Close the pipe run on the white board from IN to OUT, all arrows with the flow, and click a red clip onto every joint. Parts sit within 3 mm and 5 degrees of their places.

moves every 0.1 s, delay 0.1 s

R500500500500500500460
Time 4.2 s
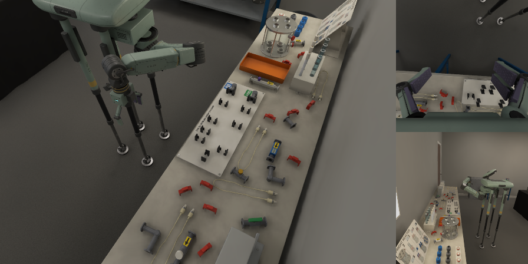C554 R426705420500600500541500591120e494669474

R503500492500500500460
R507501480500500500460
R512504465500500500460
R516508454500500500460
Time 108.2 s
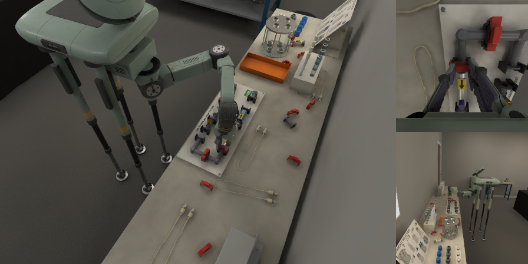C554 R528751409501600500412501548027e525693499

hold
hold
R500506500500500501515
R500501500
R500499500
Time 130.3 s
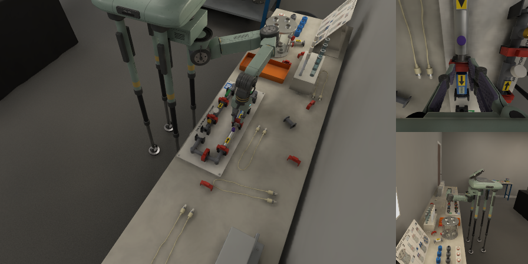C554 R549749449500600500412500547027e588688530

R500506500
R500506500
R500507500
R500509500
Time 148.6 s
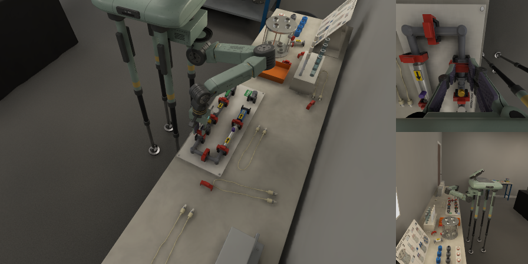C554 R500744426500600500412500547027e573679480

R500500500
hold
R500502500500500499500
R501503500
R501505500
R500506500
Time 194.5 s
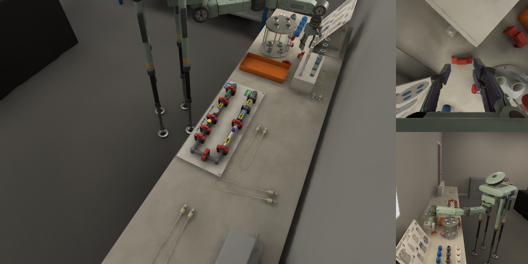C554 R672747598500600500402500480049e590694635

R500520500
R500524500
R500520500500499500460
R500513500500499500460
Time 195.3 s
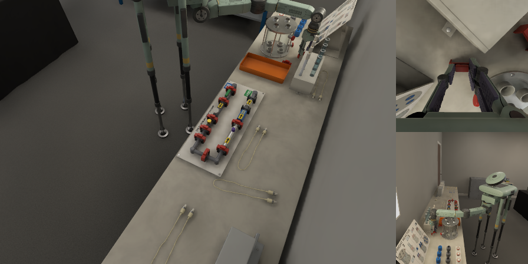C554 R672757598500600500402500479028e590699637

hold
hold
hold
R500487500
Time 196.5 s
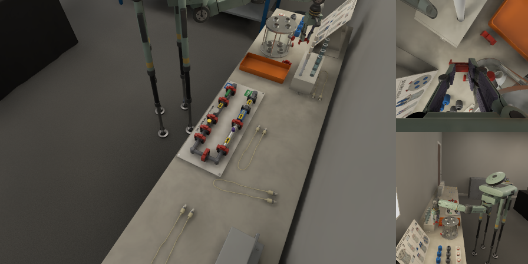C554 R661727591500600500401500490027e587684640

R462501456500508501500
R464506453499508501500
R465507452499507500500
R466508454499507500500
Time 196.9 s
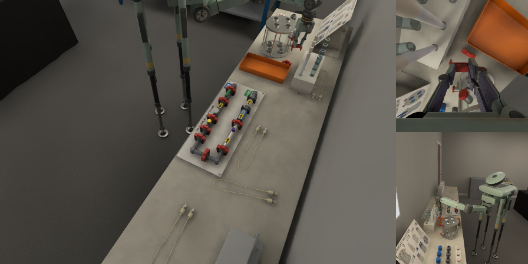C554 R646728573500600500400500501027e587682640

R465509453500508500500
R464508454500508501500
R464507456500507501500
R463505457499507500500
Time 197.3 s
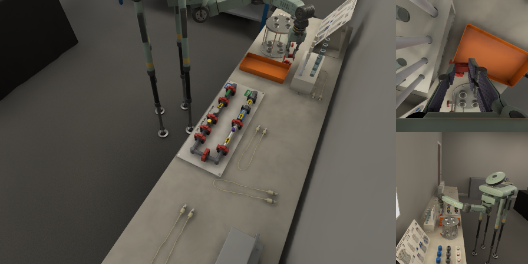C554 R631731554500600501401500512027e588682633

R461504457499508500500
R459503458500508500500
R459503460500507501500
R459503460500507501500
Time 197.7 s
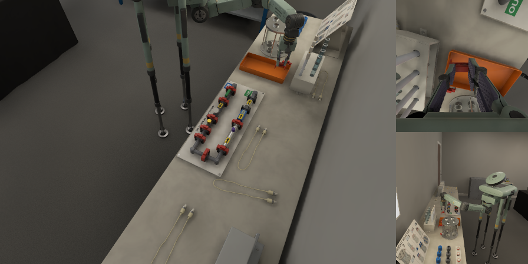C554 R615733537500600500403500522027e587683623

R458504458499508500500
R460505459499508500500
R460506459500507500500
R460506458500507500500
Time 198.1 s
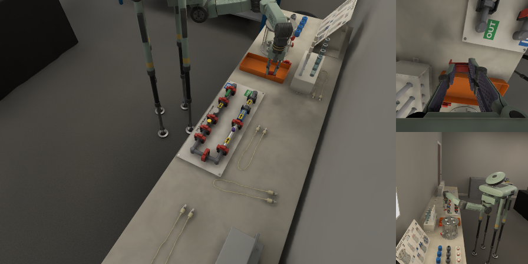C554 R598734520500600500406500533027e586683611

R460507459500507500500
R460509459499508500500
R463510461499507500500
R470512468499506500500
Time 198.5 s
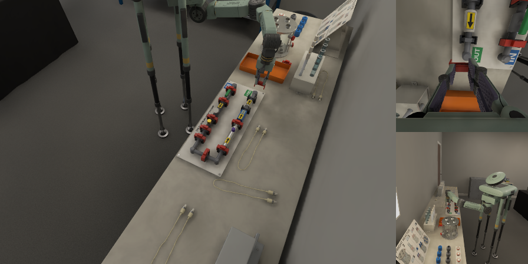C554 R582738503500600500410500543027e581684595

R478513476500504500500
R488513487
R496510496
R500506500499500500500
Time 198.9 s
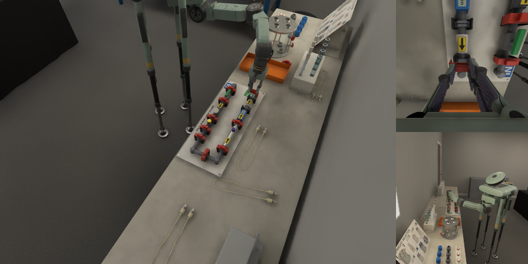C554 R574743495500600501412500547027e576687584

R500503500
R500501500
hold
hold
R500501500
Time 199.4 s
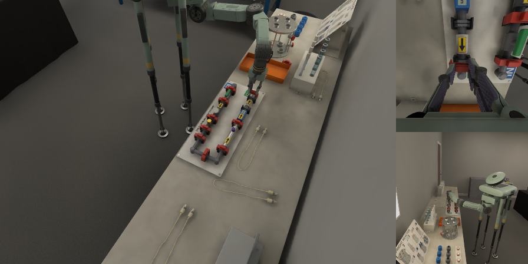C554 R574744495500600500412500547027e577688585

R500503500
R500505500
R500506500
R500506500
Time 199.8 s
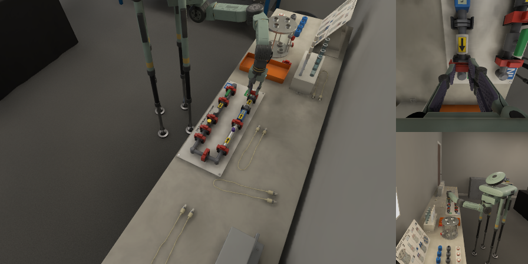C554 R574745495500600500412500547027e577688585

R500506500
R500506500
R500506500
R500506500
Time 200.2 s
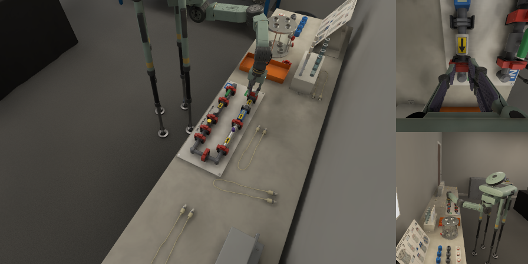C554 R574748495500600500412500547027e577690585

R500506500
R500506500
R500506500
R500506500
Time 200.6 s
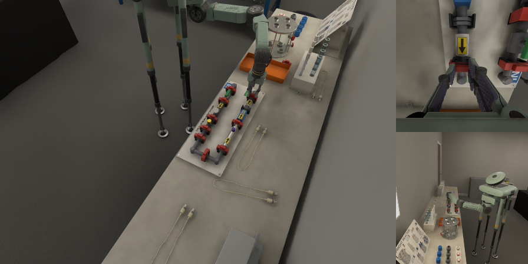C554 R574750495500600500412500547027e578691585

R500506500
R500508500
R500510500
R500512500
R500513500
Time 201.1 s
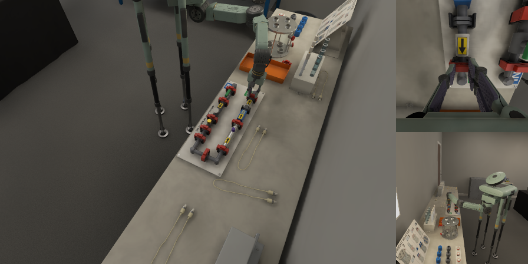C554 R574751495500600499412500547027e578691585

hold
hold
R500506500500500500515
R500501500
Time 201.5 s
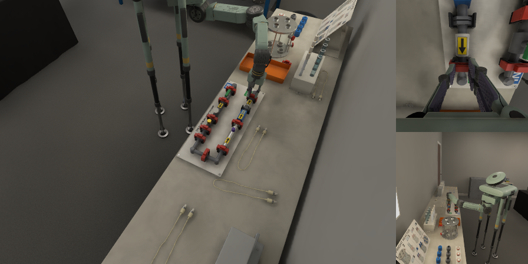C554 R574751495500600500412500547027e578692585

R500498500
R499496500
R500488500
R502480502500500500506
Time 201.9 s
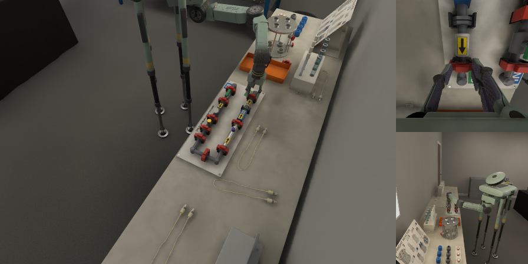C554 R574751495500600500412500547042e578691585

R511478513
R521482525500501500500
R530488536
R533493540e516499538
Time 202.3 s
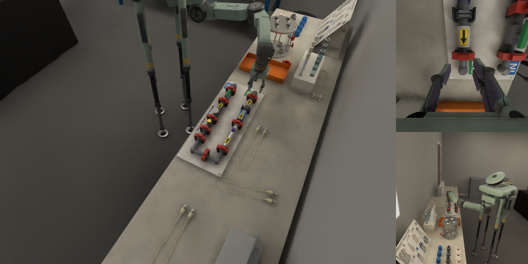C554 R578743500501600500412501547048e580687590

R535497543501501501500e515501541
R536499544e513502542
R536500544e511502541
R535500543500501500500
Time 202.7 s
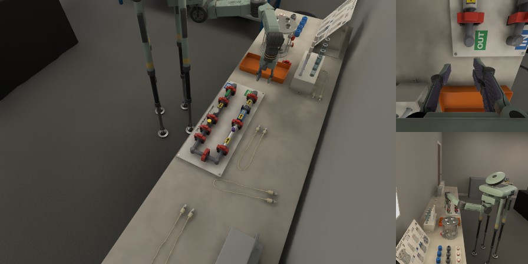C554 R592741517500600500413500548048e586687607

R536500544
R535500543
R536500543
R535500543501501500500
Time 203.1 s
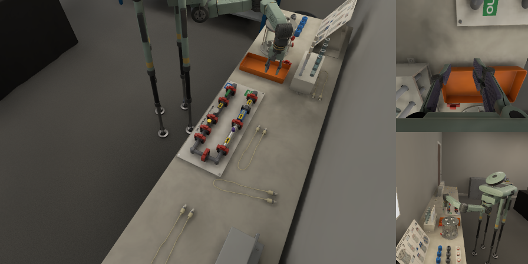C554 R607741535500600499413500549048e589688623

R536501544
R536501543
R535500542500501500500
R536500544
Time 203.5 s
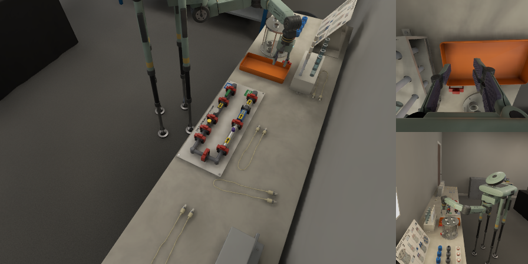C554 R621741552500600500413500550048e589688636

R536502544
R535505542
R528508534
R519510523
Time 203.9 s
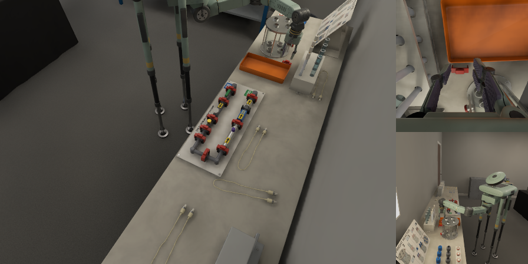C554 R636742570499600499414500551048e588690646

R510510512501501499500
R504509504
R500506500
hold
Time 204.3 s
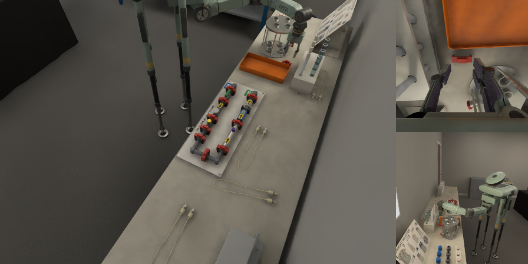C554 R641746576500600500414500552048e588692649

R500501500
hold
hold
R499511499
R499521499499499500500
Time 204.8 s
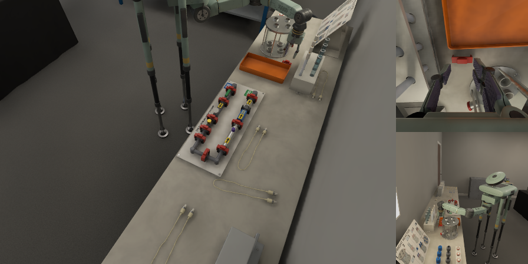C554 R641747576500600500414500552048e588692649

R499525500
R500521500500499500460
R500514500500500500460
R500508500500500500460
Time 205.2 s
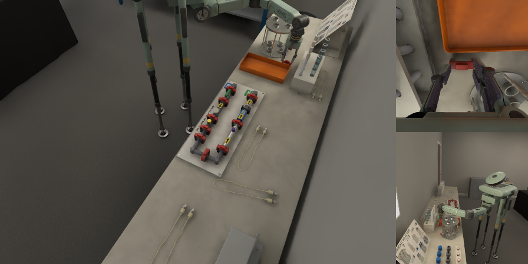C554 R641756576500600500414500551046e588696650

R500503500500500500460
R500501500500500500464
hold
hold
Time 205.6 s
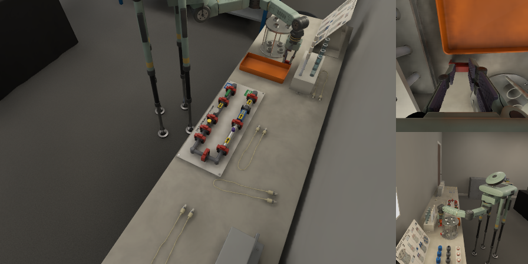C554 R641758576500600500414500551028e588697650

hold
R500500500
hold
hold
R500487500
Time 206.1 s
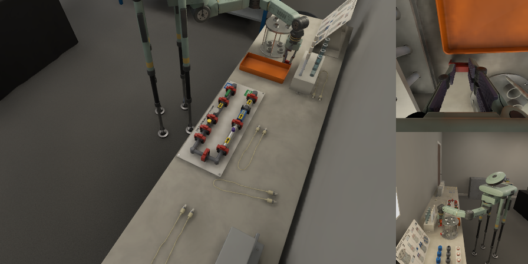C554 R641758576500600500414500551027e588697650

R499473499
R495459493
R489455485
R480460473
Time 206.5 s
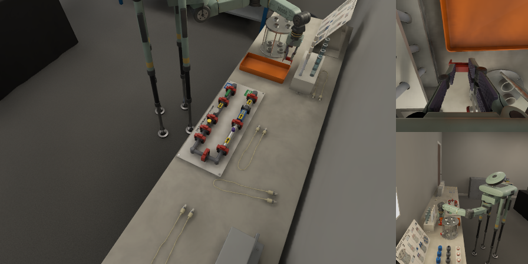C554 R640748575500600500414500551027e588693649

R472470463
R466483457
R465490454500499500500
R464495453
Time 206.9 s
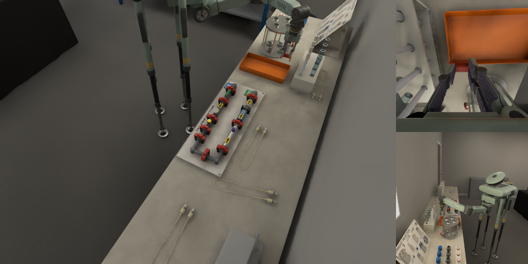C554 R630735562500600500414500551027e588686641

R465498454
R465500454
R465500454
R465500453500499500500
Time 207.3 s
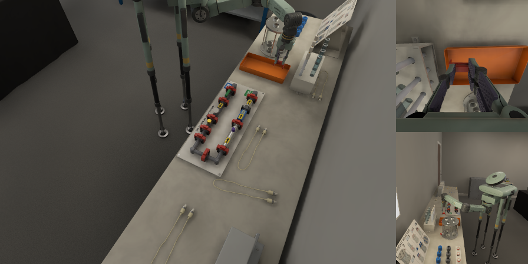C554 R615734543500600500413500550027e588684628

R464500453
R464500453
R465500455
R465500454
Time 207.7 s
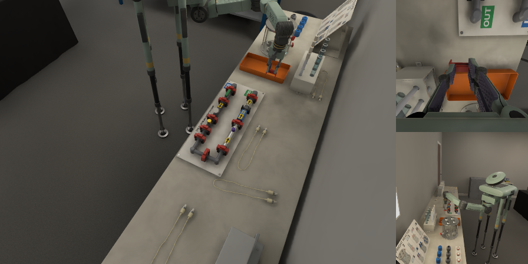C554 R601734524500600501413500549027e586683612

R464500453499499500500
R464500453
R464500453
R464501453
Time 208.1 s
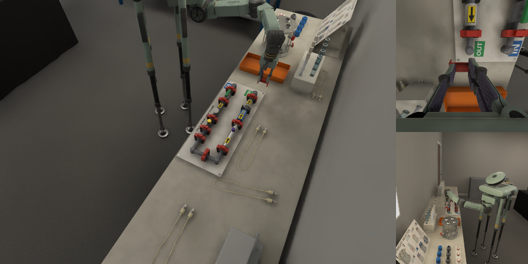C554 R586734505500600500412500548027e580683594

R464502453
R465505454500499500500
R467509457
R474516466
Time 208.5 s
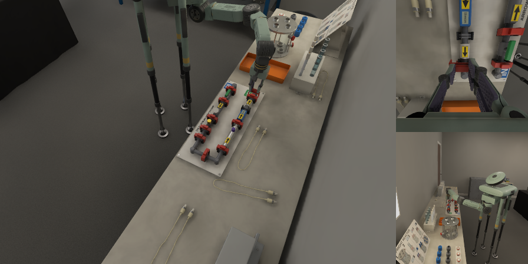C554 R571735485499600501412499548027e569685575

R483521477
R492519488
R498512496
R500507500499500500500
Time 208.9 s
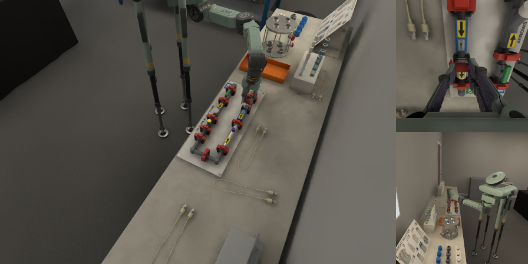C554 R563742475500600501412499547027e561689564

hold
R501502500
hold
hold
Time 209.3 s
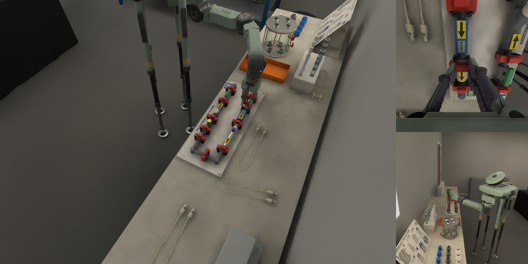C554 R563744475500600500412500547027e562690565

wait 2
R500501501
R501503501
R501505501
R500505500
